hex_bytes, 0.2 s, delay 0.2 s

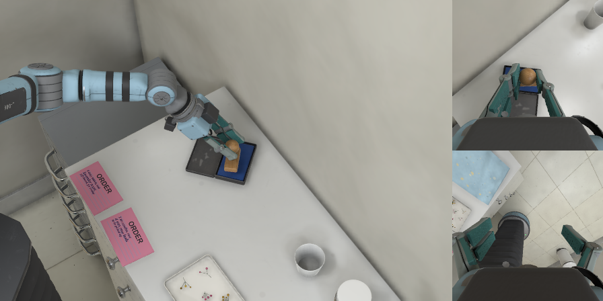R -77 1222 186, 0 100 0, -21 0 -98, 120. L -25 1402 933, 60 79 -11, -17 -1 -99, 28. Camera 1499, -2 84 55, 100 3 0

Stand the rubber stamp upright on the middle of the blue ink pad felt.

8008008008008008000007F17DC8257FF801817FFF
